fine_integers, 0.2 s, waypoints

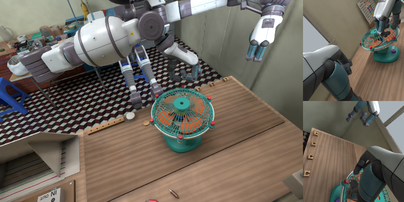R 723 58 1036, 9 -10 -99, 51 86 -4, 7, tips 24 38 133, 26 78 135, 9 54 93. L 781 320 1062, 12 -12 -99, -70 70 -17, 44, tips 22 13 152, 30 -52 79, 7 -50 80. Base. Camera 1143 -180 1454, -67 14 -73, 35 93 -13
72273,5816,103603,7987,29157,-1136,742,2434,3828,13300,2634,7836,13515,887,5382,9270,78149,31975,106248,-11710,28356,-2427,4405,2185,1348,15157,3032,-5221,7925,724,-4973,8039,0,0,0

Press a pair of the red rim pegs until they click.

72260,5842,103909,7987,29169,-1159,786,2414,3757,13334,2644,7882,13531,889,5389,9220,78162,31976,106173,-11713,28362,-2421,4377,2119,1335,15196,3046,-5184,7986,721,-4963,8037,1,10,-3
